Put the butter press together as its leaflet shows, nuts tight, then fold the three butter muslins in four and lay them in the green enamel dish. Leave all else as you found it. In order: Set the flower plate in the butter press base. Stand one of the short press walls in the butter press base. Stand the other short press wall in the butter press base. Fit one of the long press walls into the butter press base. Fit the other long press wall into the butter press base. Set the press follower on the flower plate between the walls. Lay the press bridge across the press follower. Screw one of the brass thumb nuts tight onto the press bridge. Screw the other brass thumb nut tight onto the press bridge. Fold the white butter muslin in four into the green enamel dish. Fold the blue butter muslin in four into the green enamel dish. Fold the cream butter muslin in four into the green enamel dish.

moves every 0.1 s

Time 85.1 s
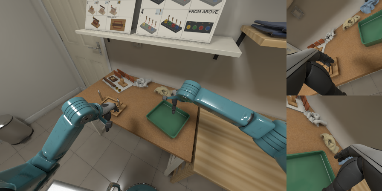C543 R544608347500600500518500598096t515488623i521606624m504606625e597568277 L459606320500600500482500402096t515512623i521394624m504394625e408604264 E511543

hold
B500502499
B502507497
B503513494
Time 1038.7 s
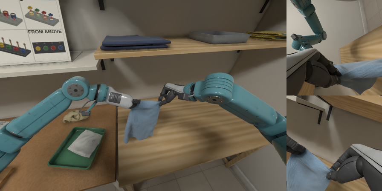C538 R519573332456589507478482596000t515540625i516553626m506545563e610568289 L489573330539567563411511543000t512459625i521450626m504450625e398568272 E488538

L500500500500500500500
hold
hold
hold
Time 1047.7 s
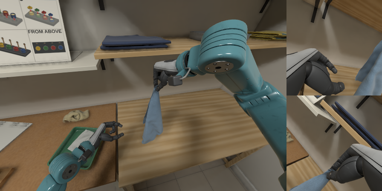C538 R513550328486597522456474586000t515540625i516553626m506545563e591549308 L471605316585541534530515406016t515475624i515431625m507456574e417613211 E488538

R500500499501499499500e503494499 L500505499494495495500
Re503495499 L500504500495496496500
L500503500496497496500
R500500500500500499500 L500502500496497497500
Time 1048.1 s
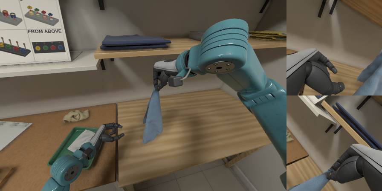C538 R513549328487596523455474585000t515540625i516553626m506545563e593546308 L471607316585538536537506407016t515475624i515431625m507456574e422615209 E488538

R499500500 L500502500497498498500
hold
hold
hold
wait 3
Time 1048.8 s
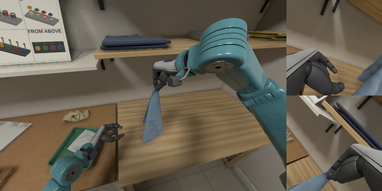C538 R513549328488597523454474585000t515540625i516553626m506545563e592546308 L471607316585538536538502408016t515475624i515431625m507456574e424615209 E488538

L503500502500499499500t500497500i500503500
L505501504499498498500t500494499i500505499m500500499
L508502507498498497500t500499500i499500500m499500500e509501505
L511502509498497496500t500496499i500503499e506501508
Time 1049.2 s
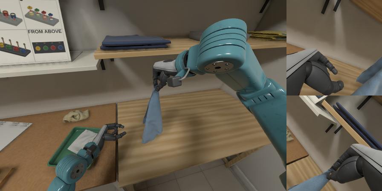C538 R513550328488597523454474585000t515540625i516553626m506545563e592546308 L474608318586535538541500409011t515471624i515434625m506456574e427616210 E488538

L513502511497496495500t501487497i502512497m500500498e508502510
L515503512497496495500t500499500i500501500m501500500e512503510
L516504512497495495500t501493499i501506499m500500498e514502510
L516503512497495495500t499508502i498493502m500500501e514502510
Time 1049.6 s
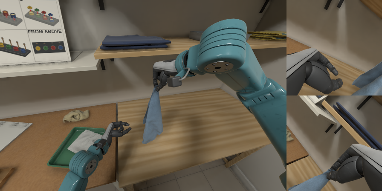C538 R513550328488597523454474585000t515540625i516553626m506545563e592546308 L480609323585531542546492412002t516465623i516440624m506456573e431616214 E488538

L517504512497495494500i499495502e514501510
L517504512497496494500e515501509
L517504511497496494500m500500501e515501509
L516504510497496495500e514500508
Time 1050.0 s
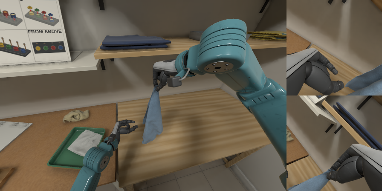C538 R513550328488597523454474585000t515540625i516553626m506545563e592546308 L487611329585525546551484415011t515472624i515434626m506456574e437617219 E488538

L516504510498497497500e510500510
L517504510e505499513
L517505510e503499514
L517504510e504498514
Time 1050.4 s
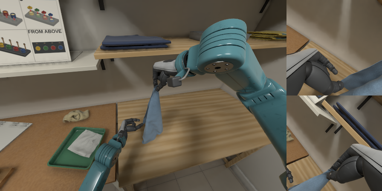C538 R513550328488597523454474585000t515540625i516553626m506545563e592546308 L495612333585524547552482416012t515472624i515434626m506456574e440617224 E488538

L516505508e507498511
L514504507e510499507
L510503505e509499505
L507502504
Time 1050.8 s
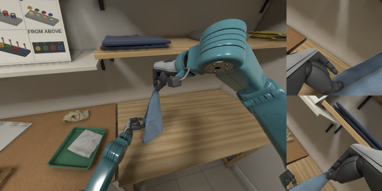C538 R513550328488597523454474585000t515540625i516553626m506545563e592546308 L500614336585524547552482416012t515472624i515434626m506456574e444616227 E488538

hold
L501501500
hold
hold
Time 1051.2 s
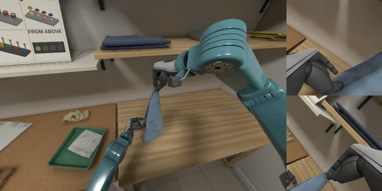C538 R513550328488597523454474585000t515540625i516553626m506545563e592546308 L501614336585524547552482416012t515472624i515434626m506456574e445616228 E488538

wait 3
Lt500497500i500504500
Lt500494500i500507500
hold
Lt500495500i501507500
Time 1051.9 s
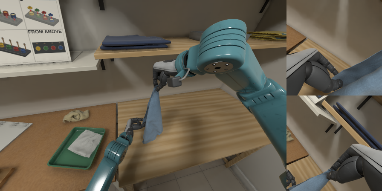C538 R513550328488597523454474585000t515540625i516553626m506545563e592546308 L501614336585524547552482416003t515467624i516440626m506456574e445616228 E488538

Lt500496500i501507500
Lt500496500i501507500
Lt500496500i501506499
Lt500495500
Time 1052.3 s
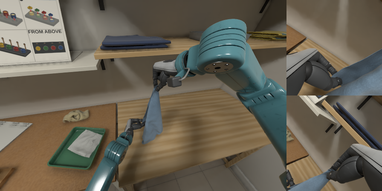C538 R513550328488597523454474585000t515540625i516553626m506545563e592546308 L501614336585524547552482416000t515463625i517448626m506456574e445616228 E488538

Lt500495500i500503499
Lt500493500i500505499
Lt501488496i502512496m500500499
Lt503478491i505523490m500500497
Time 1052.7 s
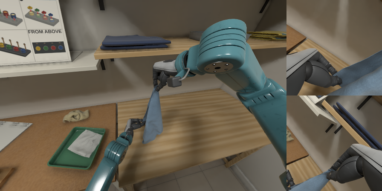C538 R513550328488597523454474585000t515540625i516553626m506545563e592546308 L500614336585524547552482416000t514462626i517448626m506456574e445616228 E488538

Lt505469484i507533482
Lt504467484m500500497
Lm500500497
Lm500500497
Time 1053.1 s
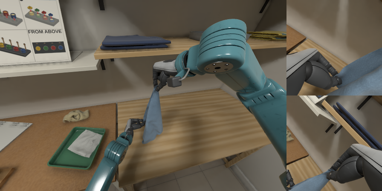C538 R513550328488597523454474585000t515540625i516553626m506545563e592546308 L501614336585524547552482416000t514462625i517450625m506456570e445616228 E488538

Lm500500497
Lm500500497
Lm500500497
Lm500500497
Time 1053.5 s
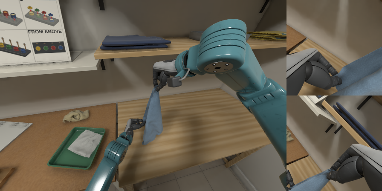C538 R513550328488597523454474585000t515540625i516553626m506545563e592546308 L500614336585524547552482416000t514462625i517450625m507456566e445616228 E488538

Lm500500497
hold
Lm500499498
hold
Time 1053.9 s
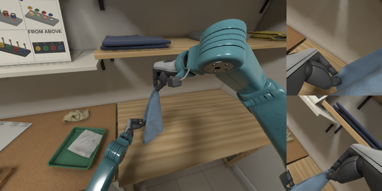C538 R513550328488597523454474585000t515540625i516553626m506545563e592546308 L500614336585524547552482416000t514462625i517450625m507456563e445616228 E488538

hold
hold
hold
hold
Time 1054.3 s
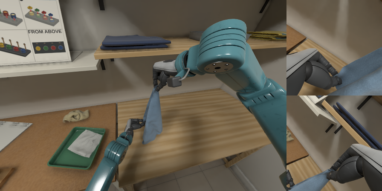C538 R513550328488597523454474585000t515540625i516553626m506545563e592546308 L500614336585524547552482416000t514462625i517450625m506455563e445616228 E488538

hold
hold
hold
hold
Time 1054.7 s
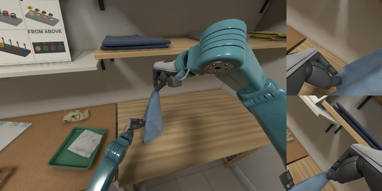C538 R513550328488597523454474585000t515540625i516553626m506545563e592546308 L501614336585524547552482416000t514462625i517450625m506455563e445616228 E488538

hold
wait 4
R502500502 L498499501500500502500
R505500504500500501500 L495497501500501503500
R508501506499500502500 L493496502500502505500
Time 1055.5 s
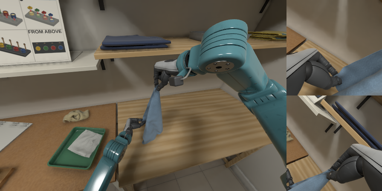C538 R514550329487597523455474585000t515540625i516553626m506545563e593547307 L499614336584527547552484416000t514462625i517450625m506455563e443616228 E488538

R510502507499500502500 L491495502500502506500
R512503509499501503500 L488492503501503508500e477497513
R513504511499501503500 L486491503501503509500e467494519
R514505513498501503500 L485490504500504510500e464491522
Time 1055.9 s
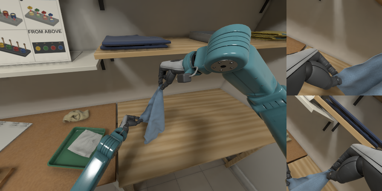C538 R519551333483596521457474586000t515540625i516553626m506545563e600549304 L494611337582537544550491414000t514462625i517450625m506455563e434614234 E488538

R515506514498501503500 L484488504500504511500e469489521
R516507514498501504500 L485486503500504512500
R515507514498501504500 L486486503500504512500
R514508514498501504500 L487485504501505511500
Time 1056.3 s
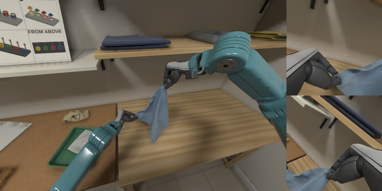C538 R525554339478596518459474588000t515540625i516553626m506545563e606552298 L487606339577550539545499411000t514461625i517450625m506455563e423610242 E488538

R513509514498501504500 L487485505501505511500
R513510513499501503500 L487484504500504512500
R512511513499501503500 L488483504500504512500
R511511514498501504500 L489482504500504511500
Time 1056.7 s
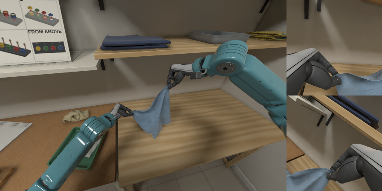C538 R530558345474595516461474589000t515540625i516553626m506545563e612554293 L482599340570563534539507408000t514461625i517450625m506455563e416604250 E488538

R511512514498501504500 L491482504500504511500
R510512513498501503500 L491482504501504511500
R509513513498501503500 L492481504501504512500
R508514513498501504500 L492481504500504512500
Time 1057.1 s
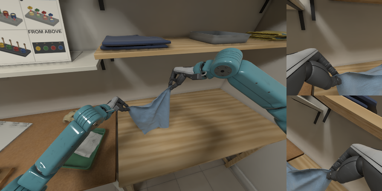C538 R534564351469594513464475590000t515540625i516553626m506545563e615556289 L478591342560574531532514406000t513461625i517450625m506455563e412597257 E488538

R507514513498501504500 L493480504500504511500
R506514513499501504500 L495480505500504511500e493478519
R506514513499502504500 L496480505501504511500e494477520
R505514512498501503500 L496480504501504511500e497479518
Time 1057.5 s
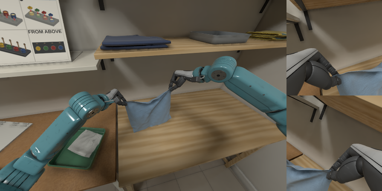C538 R537570356464592512467476591000t515540625i516553626m506545563e616559287 L475583344549582529523519405000t513461624i517450625m506455563e409588265 E488538

R503513511498501503500 L497481504500504510500
R502512509499501503500 L499483504500503508500
R502510507499501502500 L499487503500502507500
R501508505 L500490502500502506500
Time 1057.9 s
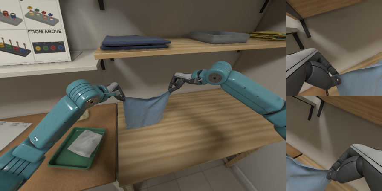C538 R537574360461591510469477592000t515540625i516553626m506545563e615561286 L474577345540588527517522404000t513461624i517450625m506455563e409581271 E488538

R500506504499500501500 L500493502500502504500
L500496501
hold
hold
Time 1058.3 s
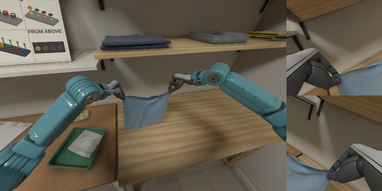C538 R537576361460591509469477592000t515540625i516553626m506545563e615562287 L474575345538589526515522404000t513461624i517450625m506455563e409579273 E488538

hold
hold
hold
hold
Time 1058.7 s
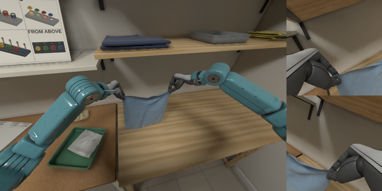C538 R537576361460591509469477592000t515540625i516553626m506545563e615561287 L474576345538589526515522404000t513461624i517450625m506455563e409579273 E488538

hold
hold
hold
hold
hold
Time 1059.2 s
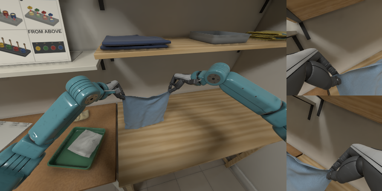C538 R537576361460591509469477592000t515540625i516553626m506545563e615561287 L474576345538589526515522404000t513461624i517450625m506455563e409579273 E488538

hold
hold
hold
R501502499 L500502499
R501504497 L500505497
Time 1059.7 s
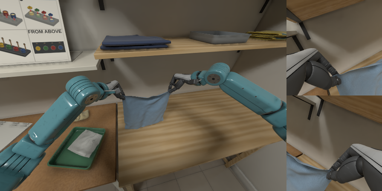C538 R538576360460591509469477592000t515540625i516553626m506545563e615561286 L474576345538589526515522404000t513461624i517450625m506455563e409579273 E488538

R502506496499500500500 L501507495500500501500
R502508494 L501508494499500501500
R503510492499500500500 L501510492499500501500
R504511491499500499500 L501511490499500502500
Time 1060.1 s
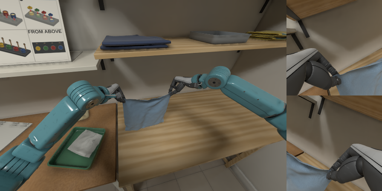C538 R538579358460591508469478592000t515540625i516553626m506545563e617562284 L474579343537589525515521403000t513461624i517450625m506455563e409581271 E488538

R504512488498499499500 L502512488498500502500
R504514487 L502514487498501501500
R503514485498499500500 L503514485498501501500
R504513483498500499500 L504513483
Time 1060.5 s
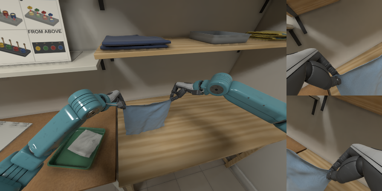C538 R540585352461592506468481593000t515540625i516553626m506545563e620560279 L475585337535591523514519403000t513461624i517450625m506455563e408585268 E488538

R504512482498500499500 L505512482498501500500
R504512482 L505512482498501500500
R504512482499499499500 L504513482498501500500
R504512482498499499500 L504513482498500500500e496506492
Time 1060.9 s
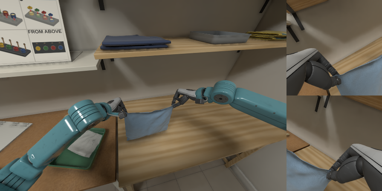C538 R542590344462592504467483593000t515540625i516553626m506545563e624557274 L477590329536591521512517402000t513461624i517450625m506455563e407588264 E488538

R504512482498499499500 L504512482498501500500
R504512482498499499500 L504512482498501500500
R504512482498499500500 L504512482497501500500
R504513482497499500500 L504512483
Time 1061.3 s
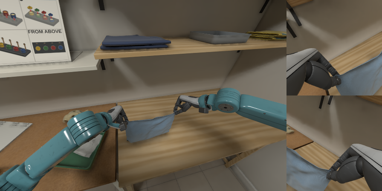C538 R544595337463593501466486593000t515540625i516553626m506545563e628553269 L479596321536592517511514402000t513461624i517450625m506455563e406591261 E488538

R504513482497499499500 L505513483498501500500
R504513483 L504513483498501500500
R504513483498499499500 L504514483497501500500
R504514483498499499500 L504514483
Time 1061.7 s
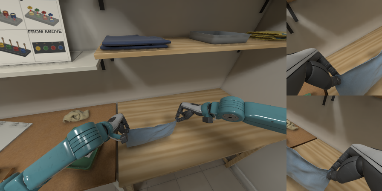C538 R545601329464593497464489593000t515540625i516553626m506545563e630548265 L481601314536592514510511401000t513460624i517450625m506455563e406595256 E488538

R504514484498499499500 L504514484498501500500
R504515484498499499500 L504515484498501500500
R503515484498499499500 L504515484498501500500
R503515484 L504516485498501500500
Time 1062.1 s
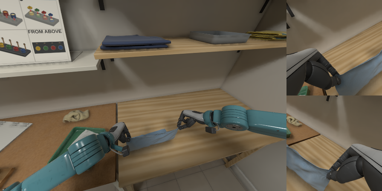C538 R547607322465594494463492593000t515540625i516553626m506545563e631544263 L482608307536592511509509401000t513460624i517450625m506455563e406598251 E488538

R503516484498500499500 L504516485498501499500
R504516486498500499500 L503516486498500499500
R503516487498499500500 L503516486498500500500e497504490
R503516487 L503516488
